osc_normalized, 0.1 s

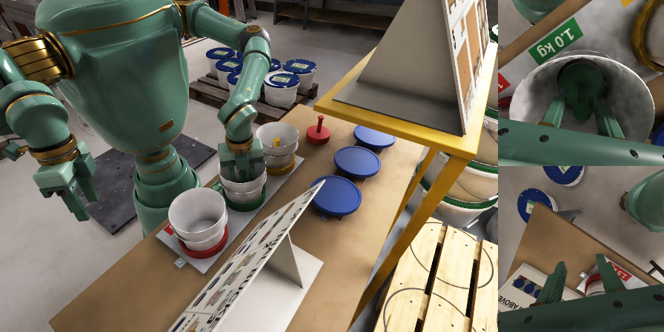R 371 -361 1016, 9 -9 -99, -71 69 -13, 46. L 510 -30 900, 0 1 -100, 70 71 0, 40. Base. Camera 856 -422 1432, -46 57 -68, 80 60 -4

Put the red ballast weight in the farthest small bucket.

[0.000, 0.000, 0.000, 0.000, 0.000, 0.000, 0.16, -0.001, 0.002, 0.023, 0.000, 0.000, 0.000, 0.27, 0.000, 0.000, 0.000]
